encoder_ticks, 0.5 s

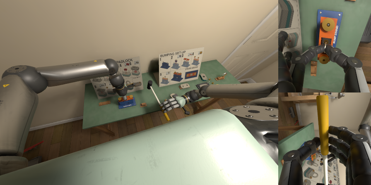R joints 39 81 -91 104 -20 65 18, 289 -236 1032, -11 99 -9, -4 9 100, 12, tips 0 -16 145, 23 15 146, 0 14 146, -23 13 146. L joints 83 13 -101 96 -72 -12 170, 483 -16 980, 8 -9 -99, -100 1 -8, 0, tips 0 8 144, 23 -77 145, 0 -4 145, -23 -78 145. Torso joints 888. Base. Head -16 58. Camera 121 -22 1599, 50 -15 -85, -28 -96 0
2488,2971,1018,3233,1825,2792,2251,12,0,-16,145,23,15,146,0,14,146,-23,13,146,2989,2199,896,3136,1231,1909,3986,0,0,8,144,23,-77,145,0,-4,145,-23,-78,145,888,0,0,2048,1862,2713

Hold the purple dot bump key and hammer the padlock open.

2488,2972,1017,3233,1826,2791,2248,0,0,5,134,23,2,142,0,0,140,-23,4,143,2990,2199,897,3139,1230,1909,3989,0,0,1,141,23,-77,146,0,9,138,-23,-77,146,888,0,0,2048,1863,2713
